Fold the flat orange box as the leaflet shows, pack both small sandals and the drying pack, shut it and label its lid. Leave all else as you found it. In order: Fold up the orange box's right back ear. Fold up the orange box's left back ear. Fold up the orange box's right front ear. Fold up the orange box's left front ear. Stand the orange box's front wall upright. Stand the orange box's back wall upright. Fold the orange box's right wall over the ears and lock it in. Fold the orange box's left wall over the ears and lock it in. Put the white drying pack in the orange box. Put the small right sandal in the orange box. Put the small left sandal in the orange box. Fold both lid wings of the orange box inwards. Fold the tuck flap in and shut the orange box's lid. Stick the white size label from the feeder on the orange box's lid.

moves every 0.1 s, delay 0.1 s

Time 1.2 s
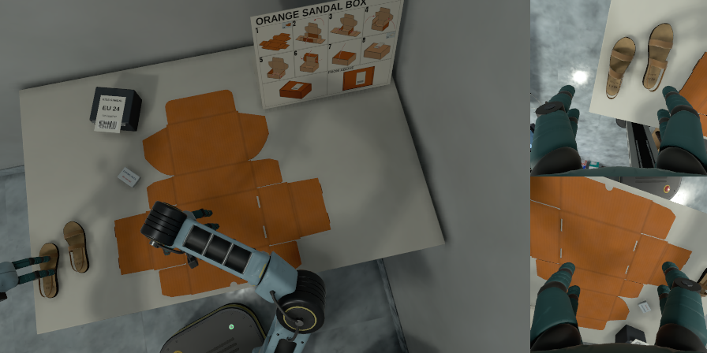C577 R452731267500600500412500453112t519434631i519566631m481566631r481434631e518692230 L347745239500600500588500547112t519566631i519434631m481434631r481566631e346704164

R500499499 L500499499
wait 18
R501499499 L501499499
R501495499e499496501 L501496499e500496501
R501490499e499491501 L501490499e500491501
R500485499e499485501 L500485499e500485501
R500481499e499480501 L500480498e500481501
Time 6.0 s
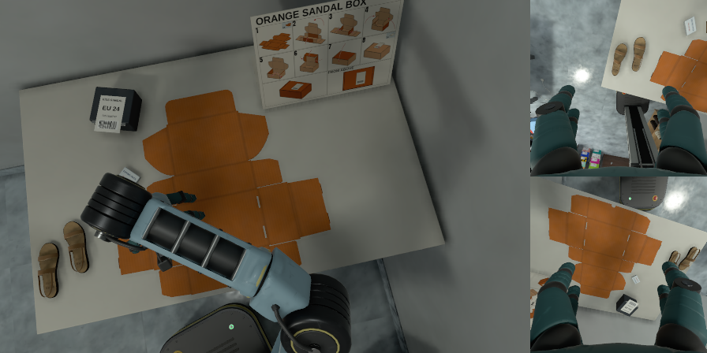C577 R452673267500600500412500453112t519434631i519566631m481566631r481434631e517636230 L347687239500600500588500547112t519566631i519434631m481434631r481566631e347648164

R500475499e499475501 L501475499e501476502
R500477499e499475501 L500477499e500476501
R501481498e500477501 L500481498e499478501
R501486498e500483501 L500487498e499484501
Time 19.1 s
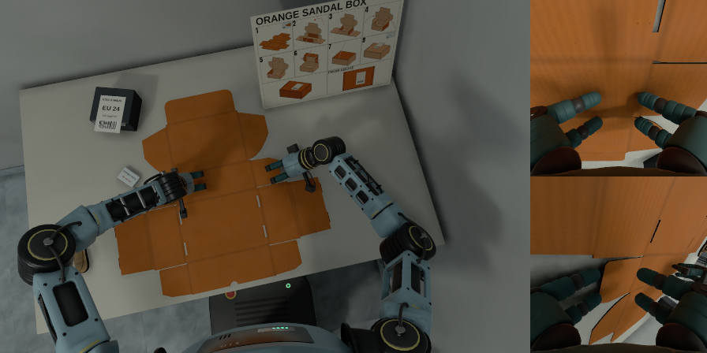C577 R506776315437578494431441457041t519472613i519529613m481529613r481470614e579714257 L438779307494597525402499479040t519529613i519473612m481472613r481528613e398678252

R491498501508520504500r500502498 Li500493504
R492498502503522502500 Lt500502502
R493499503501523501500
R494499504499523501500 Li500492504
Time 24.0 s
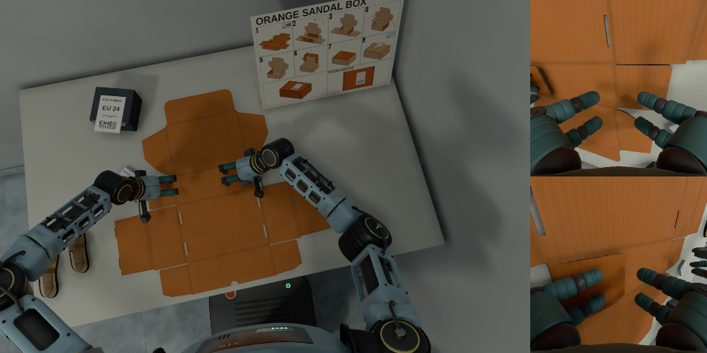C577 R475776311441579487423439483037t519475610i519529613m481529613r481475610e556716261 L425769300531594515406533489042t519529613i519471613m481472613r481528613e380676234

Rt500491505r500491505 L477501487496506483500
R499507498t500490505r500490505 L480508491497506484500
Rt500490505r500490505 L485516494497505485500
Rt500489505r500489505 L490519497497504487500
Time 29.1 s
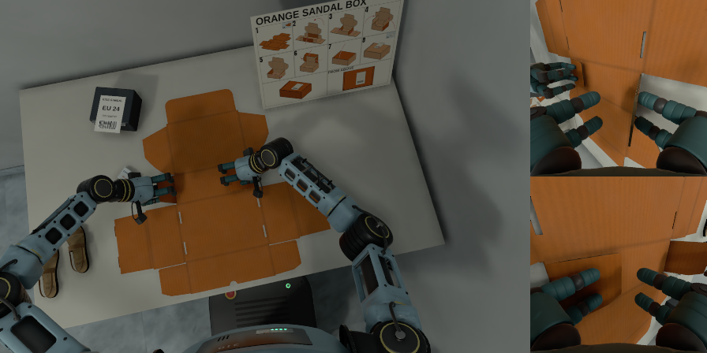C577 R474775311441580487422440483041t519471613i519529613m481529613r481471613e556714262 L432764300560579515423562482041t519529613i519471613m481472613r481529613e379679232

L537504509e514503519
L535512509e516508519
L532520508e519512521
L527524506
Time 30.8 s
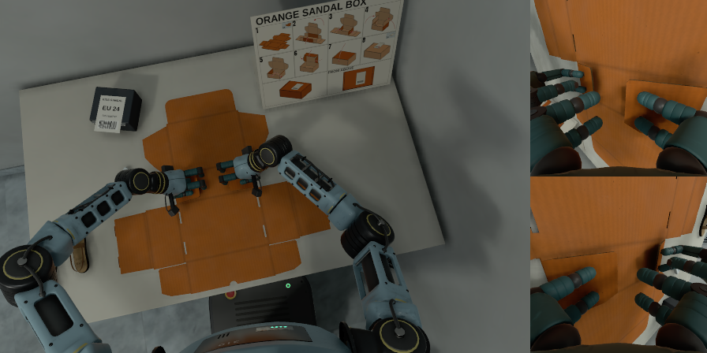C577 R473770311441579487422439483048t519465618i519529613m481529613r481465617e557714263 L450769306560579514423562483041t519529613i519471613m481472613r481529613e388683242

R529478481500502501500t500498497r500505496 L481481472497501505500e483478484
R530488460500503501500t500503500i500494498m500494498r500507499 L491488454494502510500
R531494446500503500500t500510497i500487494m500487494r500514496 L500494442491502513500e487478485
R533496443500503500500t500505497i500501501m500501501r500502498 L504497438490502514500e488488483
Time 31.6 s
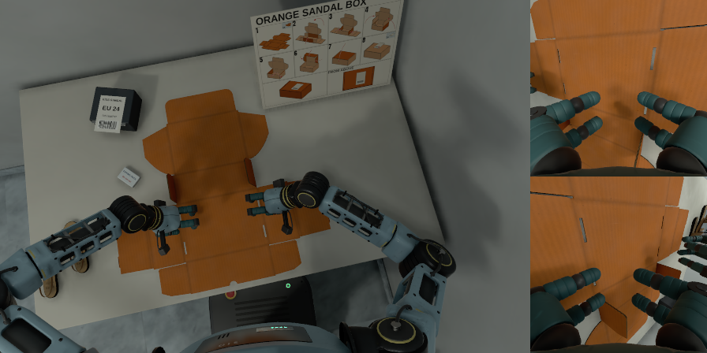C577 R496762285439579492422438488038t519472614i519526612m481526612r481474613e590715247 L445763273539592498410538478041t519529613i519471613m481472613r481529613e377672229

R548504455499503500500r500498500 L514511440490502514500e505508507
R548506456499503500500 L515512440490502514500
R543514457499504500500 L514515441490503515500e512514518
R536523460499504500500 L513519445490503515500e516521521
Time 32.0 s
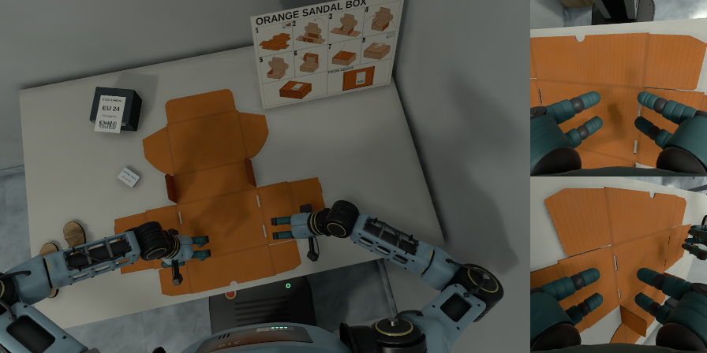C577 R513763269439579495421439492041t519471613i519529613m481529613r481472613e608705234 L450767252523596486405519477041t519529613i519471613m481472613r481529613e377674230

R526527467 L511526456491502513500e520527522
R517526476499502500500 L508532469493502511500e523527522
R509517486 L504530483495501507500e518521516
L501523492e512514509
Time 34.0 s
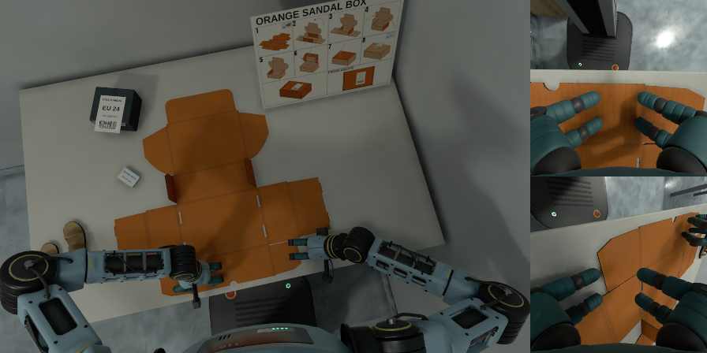C577 R522774258438579496421438496041t519471613i519529613m481529613r481471613e615697225 L454779236505597476402500479041t519529613i519471613m481473612r481528612e387686240

R494508498500502500500 Lr500504503
R492504499501504500500 Lm500494505r500504504
R491501499500506500500 Lr500505504
R492501499500507500500
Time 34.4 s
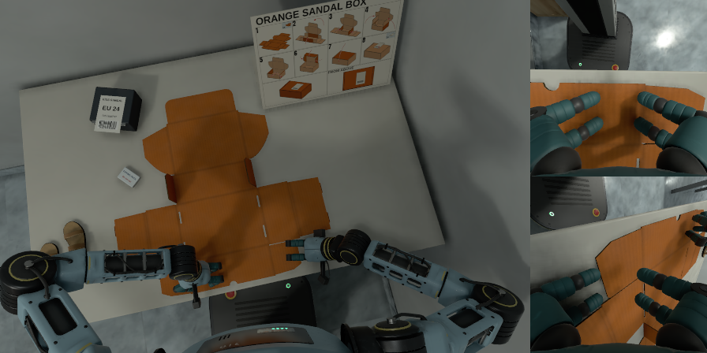C577 R520777257438579499421438498040t519472613i519529613m481529613r481472612e614700225 L454779236505597476402500479041t519529613i519471613m481473612r481528612e387686240

R494500499 Lr500505504
R495499499497502500500 Lm500493505
R495498500491501501500 Lm500492505
R495498500486500501500
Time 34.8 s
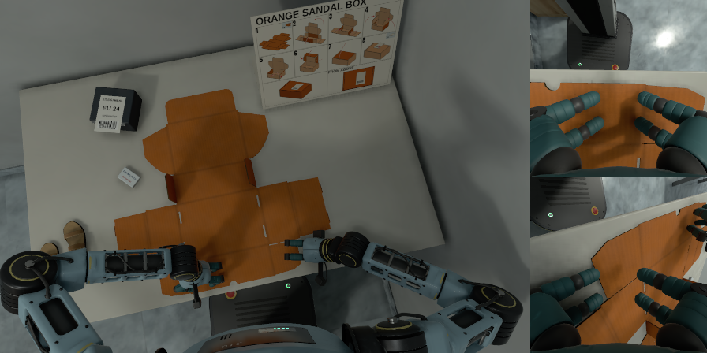C577 R519777257439579501421439502041t519471613i519529613m481529613r481472613e613701224 L454779236505597476402499479041t519529613i519471613m481473612r481529613e387685240

R495497500483497501500 Lm500491505
R494497499482493500500
R493497498482488500500 Lm500490505
R492497496485484500500r500499501 Lr500505504
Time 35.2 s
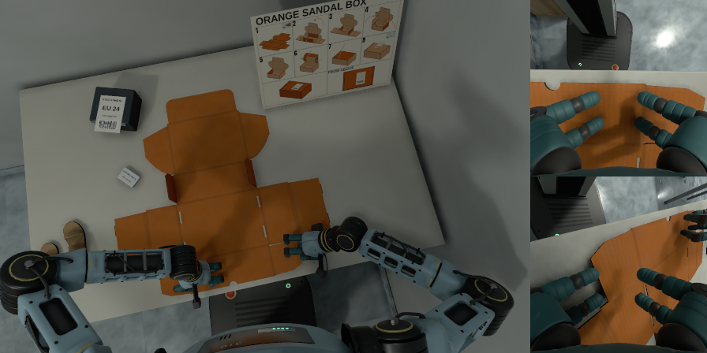C577 R519776257440578480420441511042t519470614i519529613m481529613r481472612e611704228 L454779236505597476402500479041t519529613i519471613m481473613r481529613e387685240

R492498494491480500500t500502499 Lm500489505
R493498493496478500500r500498501
R494499492499477500500 Lm500488505
R496499492501477501500t500501499
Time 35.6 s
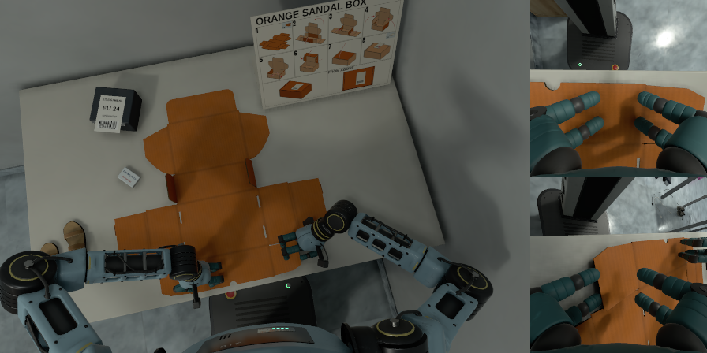C577 R517775255448575459418442497041t519471613i519529613m481529613r481471613e604709234 L454779236505597476402500479041t519529613i519471613m481473613r481528613e387685240

R497499493502477502500
R498498493506480504500 Lm500487504
R499497494512486507500
R499494495516493509500t500499501r500501499 Lr500506504
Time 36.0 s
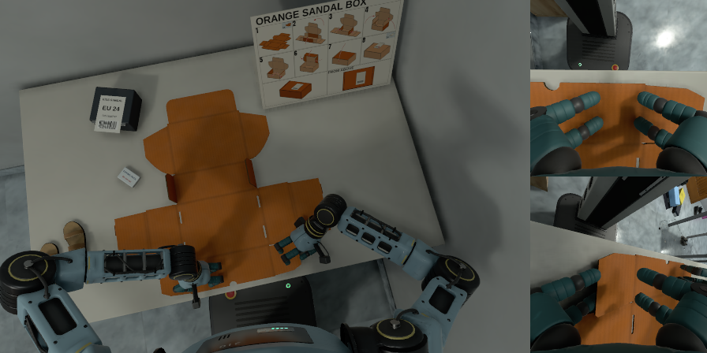C577 R517775253458575450423441476040t519472612i519529613m481529613r481470614e600712238 L454779236505597476402500479041t519529613i519471613m481473613r481528613e387685240

R498492497518501511500
R492491498516508509500 Lm500488505r500507504
R484492499511515506500
R479489499506519503500 Lm500487505
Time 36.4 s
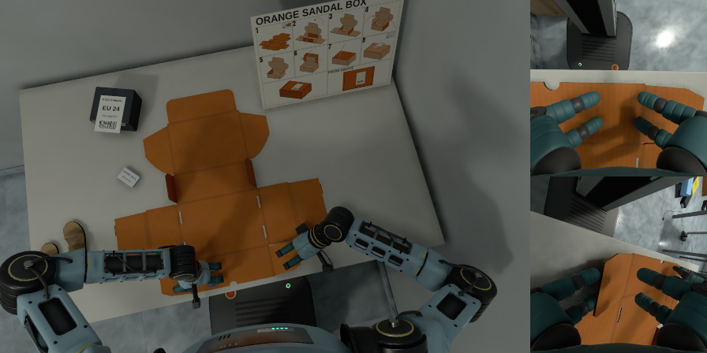C577 R515772252449579467430439463041t519471613i519529613m481529613r481471613e606708233 L454779236505597476402500479041t519529613i519471613m481472613r481528613e386685240

R477484500503522502500r500501498 Lr500508504
R476479499501520501500
R472478497500515501500r500501499
R468482495500509501500
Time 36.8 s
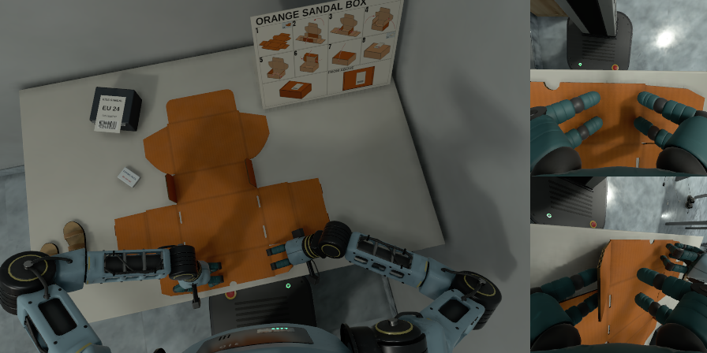C577 R507767253441579484424439479041t519471613i519529613m481529613r481472613e607707230 L454779236505597476402500479041t519529613i519471613m481472613r481528613e387685240

R465488493 Lr500508504
R464496493500502500500 Lr500509504
R463503492
R465511493
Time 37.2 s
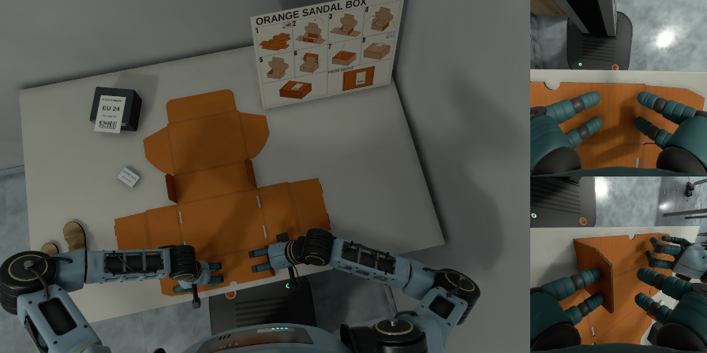C577 R495763250440579487423438484041t519471613i519529613m481529613r481472613e601715231 L454779236505597476402500479041t519529613i519471613m481472613r481528613e387685240

R468519492
R474523493 Lm500486505
R481525495
R488520497
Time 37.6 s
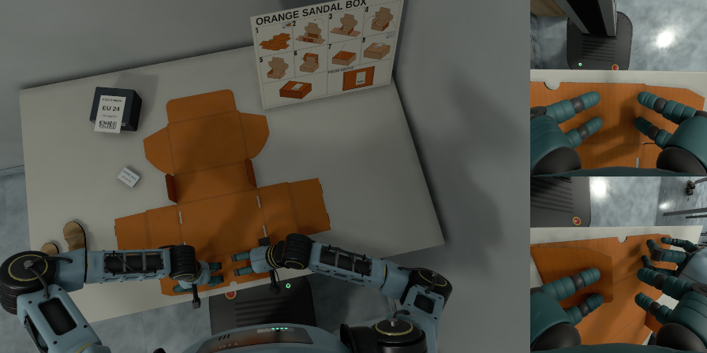C577 R484770248440579487423438484041t519471613i519529613m481529613r481472612e590723232 L454779236505597476402500479041t519529613i519471613m481472613r481528613e387685240

Lr500510504
hold
hold
hold
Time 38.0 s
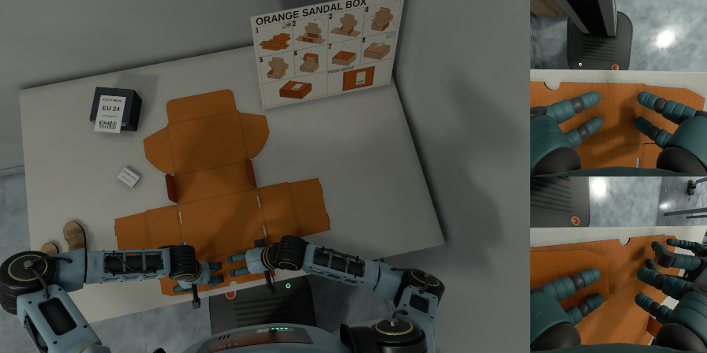C577 R482773248440579487423438484041t519472613i519529613m481529613r481472612e587725231 L454779236505597476402500479041t519529613i519471613m481472613r481528613e387685240

Lr500510505
Lr500511505
Lm500486506
hold
Rt500499500
hold
Rt500499501r500499501 Lm500485505
hold
R502500500 Lr500512504
R510501501
R517502503 L498505498499500499500
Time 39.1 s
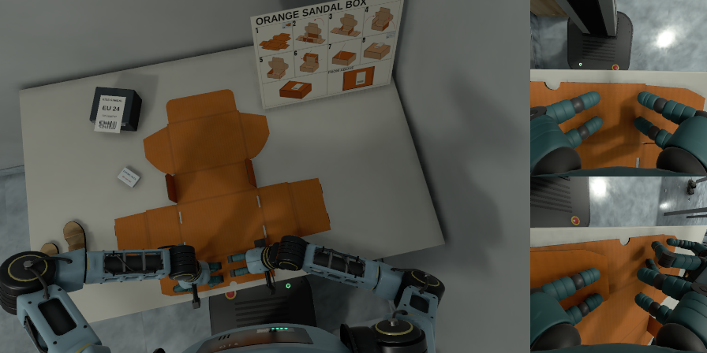C577 R482773248440579487423438484041t519471613i519529613m481529613r481471613e588725231 L454779236505597476402500479041t519529613i519471613m481472613r481528613e386685240

R515504502 L494497497502498495500r500512505e486499482
R508507501t500499500 L489487496505496491500e471494462
R502509499 L483480496507495488500e464488447
R500510499 L480478497509495486500m500502497r500501499
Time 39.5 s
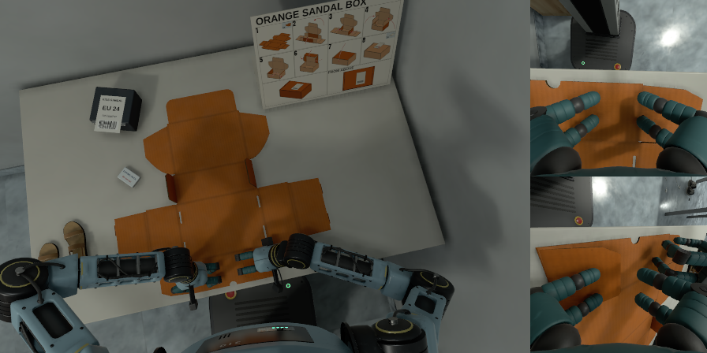C577 R487775249440579487423438484040t519472613i519529613m481529613r481472613e592723231 L452778236510597479403505477041t519529613i519471613m481465618r481533616e382685234

R500510499 L476482499510495486500m500507495r500495496
Rt500495502r500496502 L473486501510495486500m500507495r500494495
Rt500494503 L469489503510494486500
Rt500492504r500493504 L468491503510494486500r500498498
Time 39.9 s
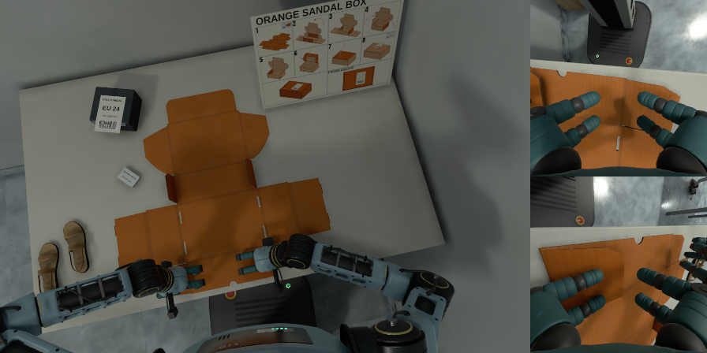C577 R487776249440579487422439484037t519476610i519529613m481529613r481476610e592723231 L444771235528596492407524473041t519529613i519471613m481469615r481531615e371678211

Rt500491504r500492504 L468492502510494487500m500501499
Rt500490505r500491505 L469494502511495487500
Rt500489505r500490505 L473500502511495487500
Rt500489505r500489505 L478508501511495487500e503492478
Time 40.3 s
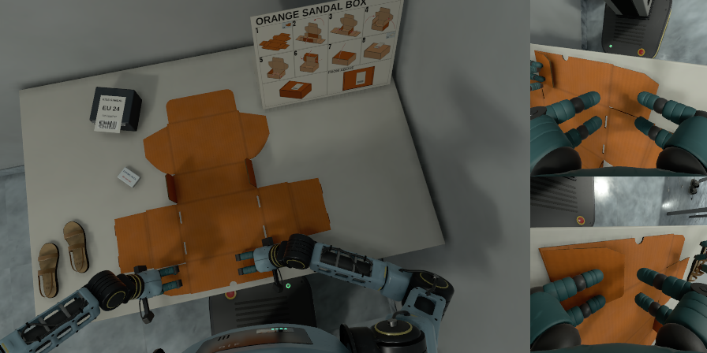C577 R487776249441580487422439484037t519475610i519529613m481529613r481475610e591723231 L433767236544590506415543471041t519529613i519471613m481471613r481529613e369672187

Rt500488505r500489505 L483516500510495488500e501496495
Rt500488506r500488506 L487520499508495490500e499500505
Rt500487506r500488506 L492515500
Rt500487506r500487506 L497508500503498498500
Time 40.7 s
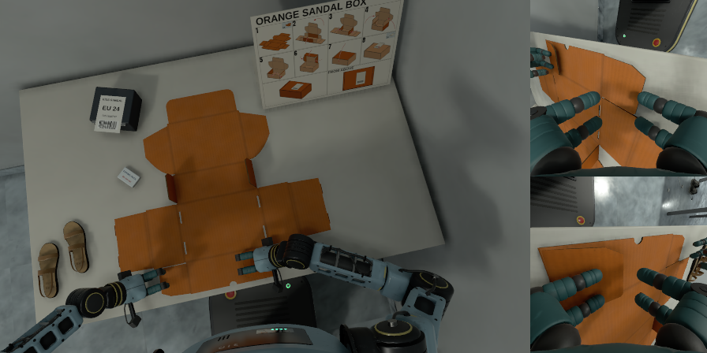C577 R487775249441580487422439483038t519474611i519529613m481529613r481474611e591723231 L427771237555581518424558472041t519529613i519471613m481471613r481529613e370670183

Rt500486505
Rt500486505r500487506 L501500500
hold
Rt500485505r500486505
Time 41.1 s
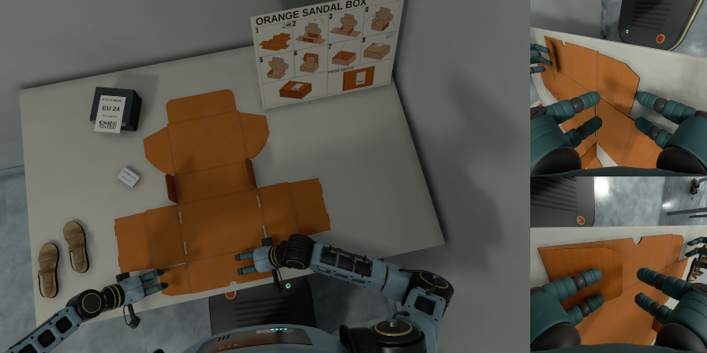C577 R487775249441580487422440483039t519473612i519529613m481529613r481473612e591723231 L426774237557579523426562472041t519529613i519471613m481471613r481529613e370671183

Rr500486505 L501501501
Rt500484505r500485505 L502506501
L504511501
Rt500484505r500485506 L506510502499499500500
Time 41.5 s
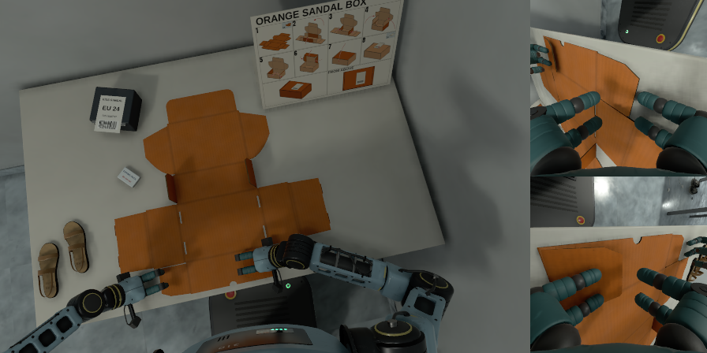C577 R487775249441580488422440483039t519473612i519529613m481529613r481473612e591723231 L426774237557579523426562472041t519529613i519471613m481471613r481529613e370671184

Rt500483505r500484506 L507506503499497500500
L508502503500495500500
L509501503500493500500
Rt500483505r500484505 L508501503
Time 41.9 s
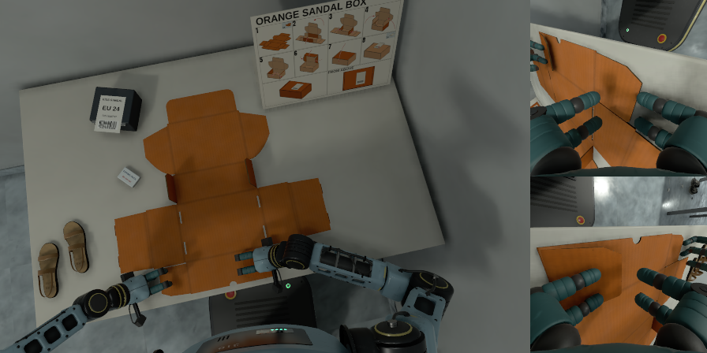C577 R487775249441580488422440483040t519472613i519529613m481529613r481472613e591723231 L428777237556579524427561469040t519528612i519471613m481471613r481528612e369673187

L506500503499497499500r500501501
Rr500484505 L505499503495499497500
Rt500483505r500484505 L505498503490500495500
R501511499 L506497503486502493500r500501501
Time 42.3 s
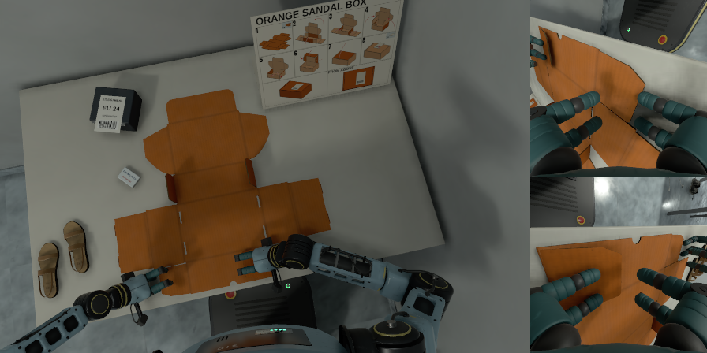C577 R487775249441580488422440483040t519472613i519529613m481529613r481472613e591722231 L428777238556579523429561464042t519529613i519471613m481471613r481528612e369673188

L506497503484505492500r500502501
Rr500483505 L507496502483509492500
L509497501484513493500
Rt500483504 L510498500489518496500t500498498
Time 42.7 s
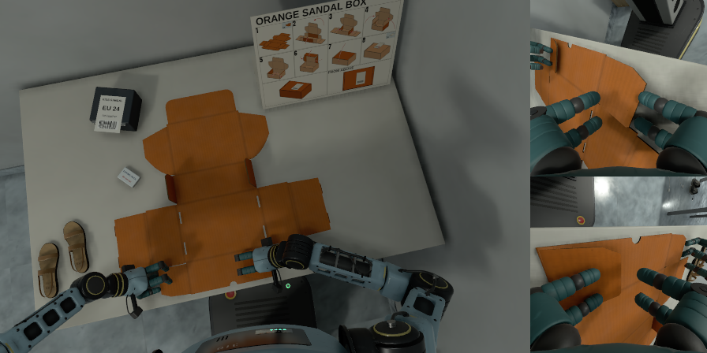C577 R487775249441580488422440483041t519472613i519529613m481529613r481472613e591722231 L429776238563577506431559458043t519530614i519471613m481471613r481528612e369674193

L510499498494521498500
L509499497498523499500r500502501
L508500496500523499500t500499499
L507500496502522499500r500502501
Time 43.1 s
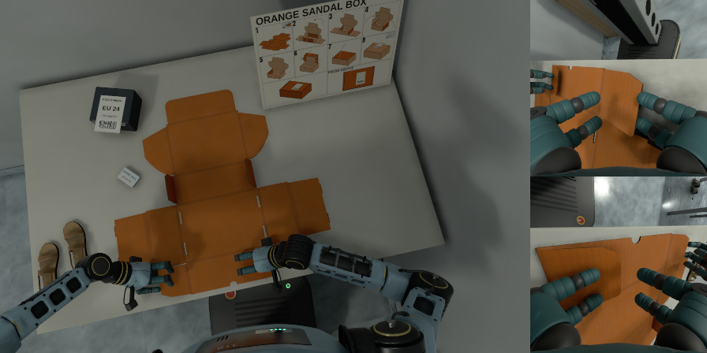C577 R487775249441580488422440483041t519471613i519529613m481529613r481472613e591722231 L431775236563575480423558473041t519528612i519471613m481471613r481529613e369677202

L505499495505521499500
L504497495510517499500
Rt500483505 L503496496516511498500t500501501
Rr500483505 L503493498520502497500r500500499
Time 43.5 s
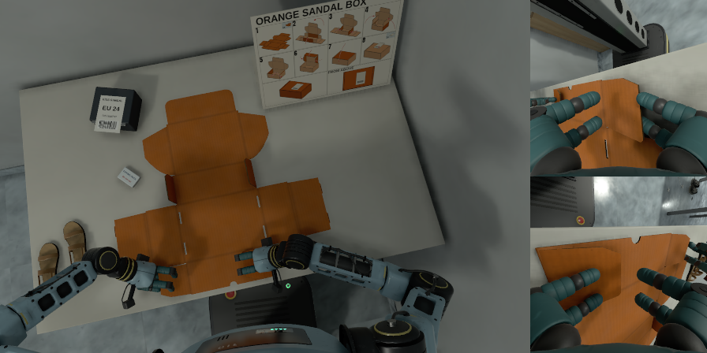C577 R487775249441580487422440483041t519471613i519529613m481529613r481472613e591723231 L432775234558576471420559494040t519528612i519471613m481471613r481530614e370678206

L505492500520495497500r500499499
L512492504515488499500t500501501
L519492508510483500500r500499499
L521486510505480500500
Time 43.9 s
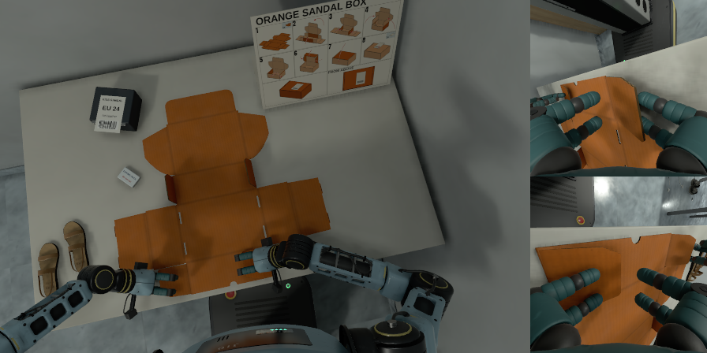C577 R487775249441580488422440483041t519471613i519529613m481529613r481471613e591723231 L435772235561579493421561504041t519529613i519471613m481471613r481530614e369675196

L521481510502479499500r500498498
L524478509500482499500
L530479509500487499500
L534484509500493500500
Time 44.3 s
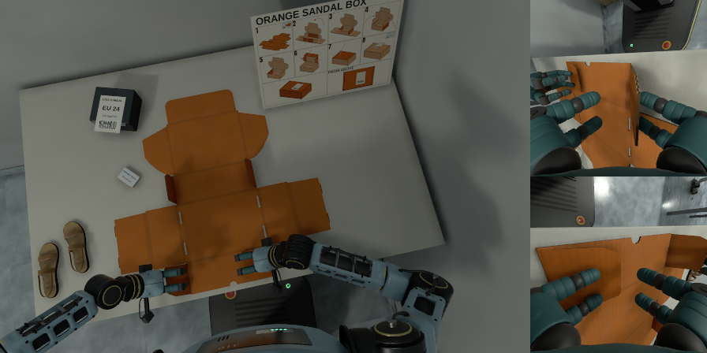C577 R487775249441580488422440483041t519471613i519529613m481529613r481471613e591723231 L442766238561579510422561487042t519529613i519471613m481471613r481529613e369673191

L537491509
Rt500483504 L538500509r500499499
L537508508
Rr500483504 L534516508
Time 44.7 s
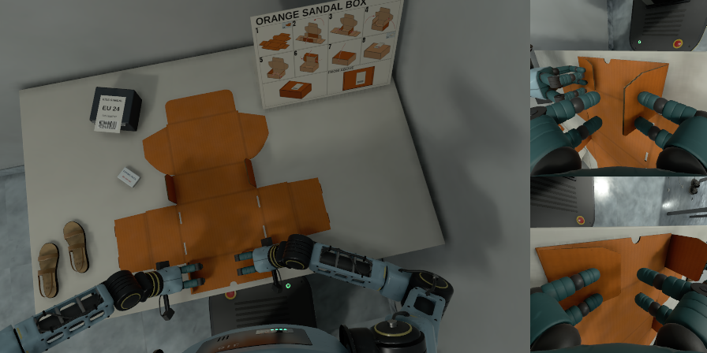C577 R487775249441580488422440483041t519471613i519529613m481529613r481471613e591723231 L455763241560579513423561484042t519529613i519471613m481471613r481528612e369676198

L530522507
L523524505r500501501
L516523503t500499499
L509516502
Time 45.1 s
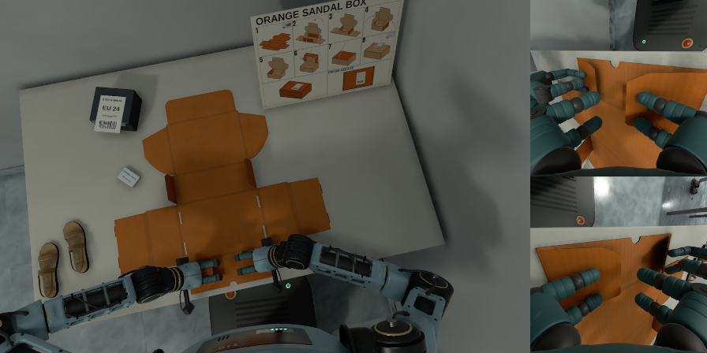C577 R487775249441580487422440483041t519471613i519529613m481529613r481471613e591723231 L465771243560579512423562484042t519529613i519471613m481471613r481528612e372685211

hold
hold
hold
hold
R498492498t500470511i500512511m500512511r500467511 L494488499
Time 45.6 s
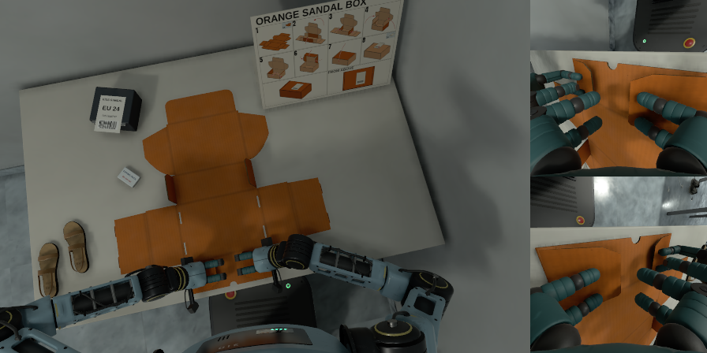C577 R487775249441580488422440483041t519471613i519529613m481529613r481471613e591723231 L466774244560579513423561484041t519528612i519471613m481471613r481528613e374689214

R497474498t500472511r500466511 L486476497500499500500
R508468500t500475509r500470509 L477471494
R520473503500500501500t500485503r500483503 L472474496500500501500
R522483503502500494500t500506500i500501501m500501501r500496501 L473481514498500507500
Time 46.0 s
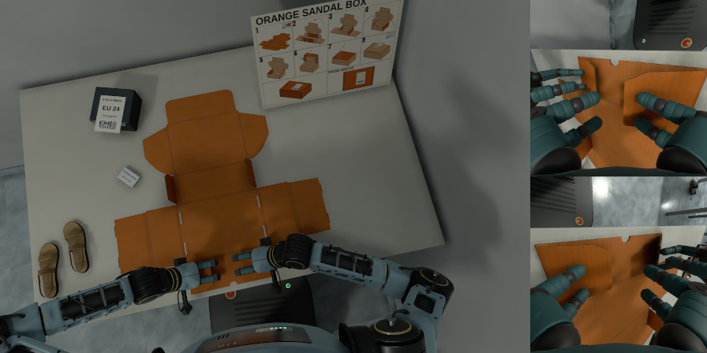C577 R487768249441580487422440484075t519448624i519539623m481539623r481446625e592722232 L462767243560579513423561483041t519528612i519471613m481471613r481528613e371683208

R517492502503499487500t500514499r500509500 L475488535497500514500
R511498502504499482500t500515499r500517499 L479494551495500520500t500501501e506498539
R510501504504500480500r500517498 L483499556495500522500e512499554
R510501503504500479500 L492505556495500523500e520503564
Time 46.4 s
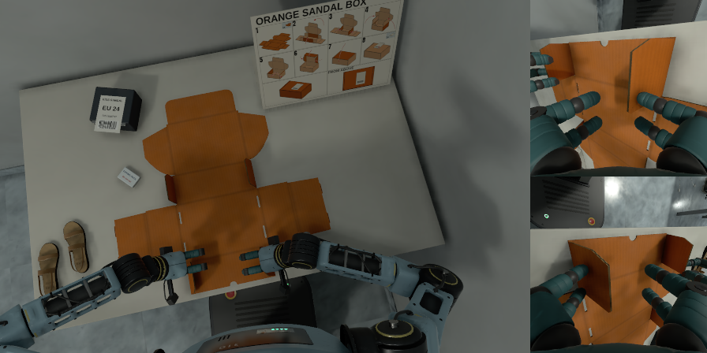C577 R493763249449585489417447482070t519454624i519540623m481540623r481445625e594719235 L453762250551585511417553482041t519528612i519471613m481471613r481529613e370678209

R510501502505500479500 L501512554496500523500e530507569
R510501501505500479500 L510520550496500523500e540512570
R510501501505500479500 L514528544496500522500e548514566
R510501502504500479500 L515536530497500521500
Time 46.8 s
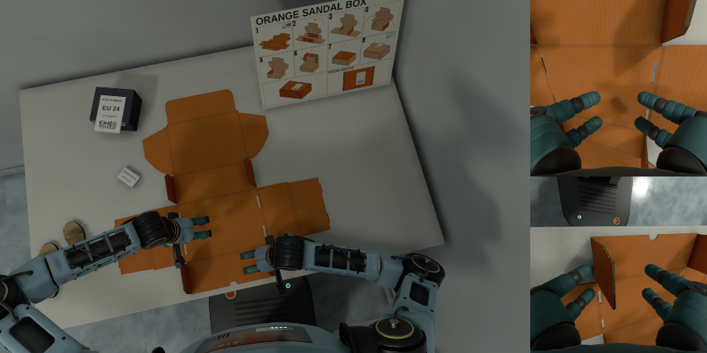C577 R498764251475597495406474479065t519459624i519540623m481540623r481459623e586722240 L450766272523597504405524480042t519529613i519471613m481471613r481529613e379680232

R509501502504500480500 L512540515498500518500
R506500500503500486500 L507535504499500512500
R503500499 L503527500
L500515498
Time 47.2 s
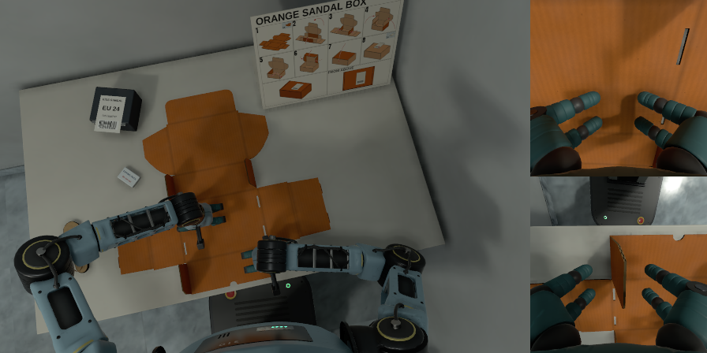C577 R501764252498600499402498479065t519459624i519540623m481540623r481459623e577723245 L454779280501600500402501479042t519529613i519471613m481471613r481529613e395687248

hold
hold
Li500499501m500499501
hold
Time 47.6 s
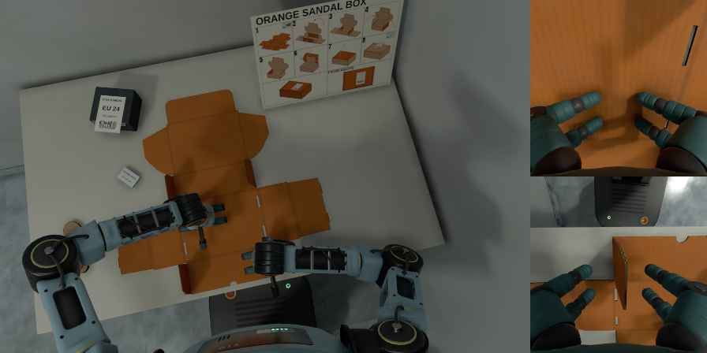C577 R502764252500600500402500479065t519459624i519540623m481540623r481459623e576723245 L454781280499600500402499479040t519528612i519472612m481472612r481528612e396688248

Rt500498504i500495504m500493504r500506504
Rt500500506i500493504 Lr500501501
Rt500499506i500493504m500492503r500507504 Li500498502
Rt500495505i500498504m500482497r500518497 Lm500498502
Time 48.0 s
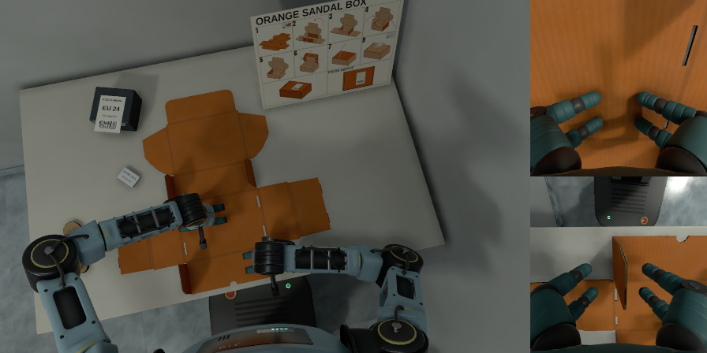C577 R502764252500600500402500479062t519458629i519536627m481535627r481464627e576723245 L454781280499600500402499479040t519528612i519472612m481472612r481528612e396688248

Rt500491503i500502503m500482496r500518496
Rt500488502i500505503m500482496r500518496 Lt500501501
Rt500487500i500506502m500484495r500516495
Rt500487499i500507501m500486495r500514495
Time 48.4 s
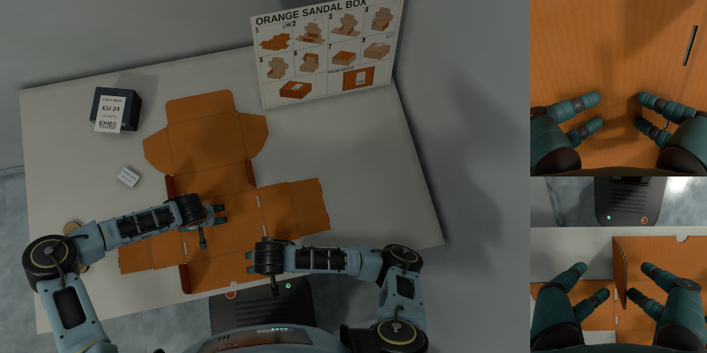C577 R502764252500600500402500479074t519448633i519538630m481517623r481482624e576723245 L454781280500600500402500479040t519528612i519472612m481472612r481528612e396688248

Rt500488498i500507501m500487495r500514495 Li500497502
Ri500507502m500488496r500512496
Ri500506501m500488495r500512495 Lr500502502
Rt500499500i500506501m500488494r500512494 Lt500502502i500497503m500497503
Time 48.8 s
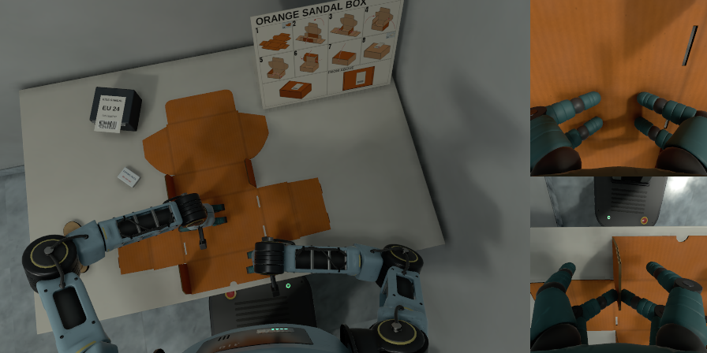C577 R502764252500600500402500479093t519435631i519545632m481507620r481492621e576723245 L454781280500600500402500479040t519528612i519472612m481472612r481528612e396688248

Ri500507500r500512494
Ri500506500
Ri500506500
Ri500506500 Li500496503
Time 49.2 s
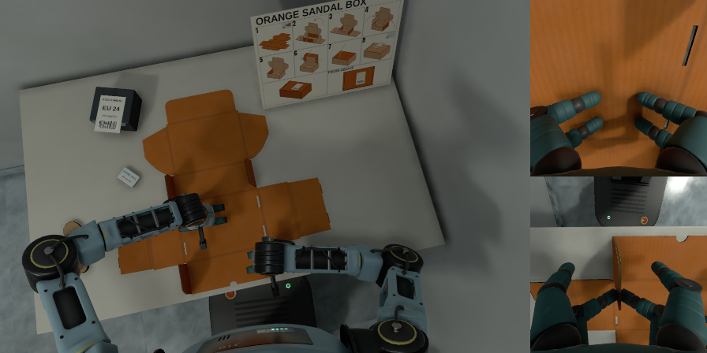C577 R502764252500600500402500479102t519434631i519552632m481507621r481493621e576723245 L454780280500600500402500479040t519529613i519472613m481472613r481529613e396688248

hold
hold
R500500501 Li500495503m500496503
R500499507
R500498515
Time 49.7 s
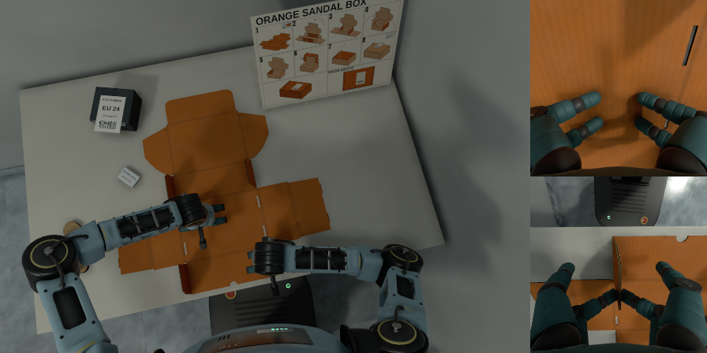C577 R502764252500600500402500479108t519434631i519558632m481507621r481493621e576723245 L454780280500600500402500479040t519529613i519472613m481472613r481529613e396688248

R499499523 Lm500495502r500502502
R496502528
R494507531 Li500494503
R494512532
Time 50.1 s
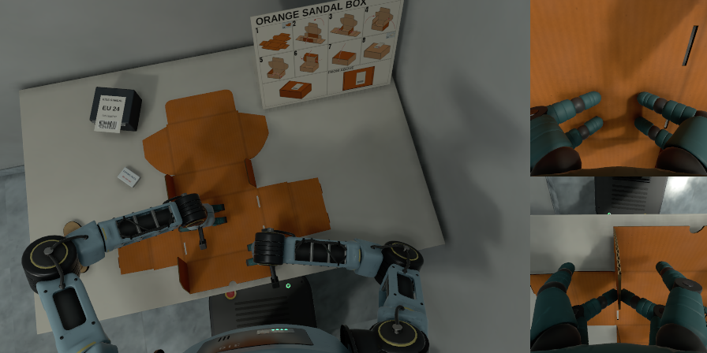C577 R501764258500600500402500478108t519434631i519558632m481507621r481493621e576722248 L454780280500600500402500479040t519529613i519472613m481472613r481528613e396688248

R494517530 Lm500495502
R495520526 Lt500502502
R496522521 Lm500494502
R497523516 Li500494503r500503502
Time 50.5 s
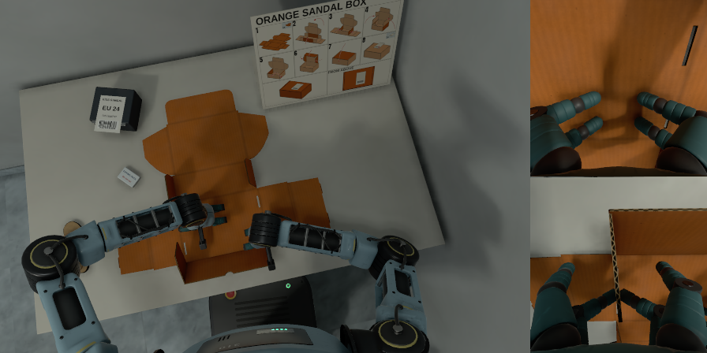C577 R499767267500600500402500479108t519434631i519558632m481507621r481493621e573721251 L454780280500600500402500479040t519528613i519472613m481472613r481528613e396688248

R498525511
R499525507 L500507499
R500519504 L497491502i500493503
R500511501 L491473505t500503502
